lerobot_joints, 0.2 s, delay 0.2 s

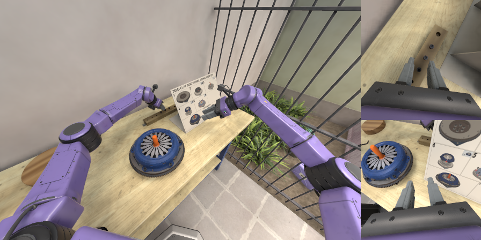R joints 82 30 110 72 93 81 -74, 615 -21 1029, 5 77 -64, 100 -6 0, 32. L joints 86 35 93 55 69 63 -16, 762 272 925, 55 -18 -82, -31 -95 0, 32. Torso joints 705. Base. Camera 132 16 1426, 72 14 -68, 19 -98 0
{"right_j1.pos": 82.4, "right_j2.pos": 29.9, "right_j3.pos": 109.5, "right_j4.pos": 71.7, "right_j5.pos": 92.6, "right_j6.pos": 80.9, "right_j7.pos": -73.6, "right_grip.pos": 34, "left_j1.pos": 86.2, "left_j2.pos": 35.4, "left_j3.pos": 92.8, "left_j4.pos": 54.5, "left_j5.pos": 69.5, "left_j6.pos": 62.9, "left_j7.pos": -16.0, "left_grip.pos": 34, "t1.pos": 704.8, "forward.pos": 0.0, "left.pos": 0.0, "turn_left.pos": 0.0}

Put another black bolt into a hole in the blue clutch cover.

{"right_j1.pos": 82.4, "right_j2.pos": 29.8, "right_j3.pos": 109.5, "right_j4.pos": 71.7, "right_j5.pos": 92.6, "right_j6.pos": 80.9, "right_j7.pos": -73.6, "right_grip.pos": 34, "left_j1.pos": 84.3, "left_j2.pos": 35.3, "left_j3.pos": 92.8, "left_j4.pos": 54.2, "left_j5.pos": 69.6, "left_j6.pos": 60.6, "left_j7.pos": -15.4, "left_grip.pos": 25, "t1.pos": 704.8, "forward.pos": 0.2, "left.pos": 0.0, "turn_left.pos": 0.0}
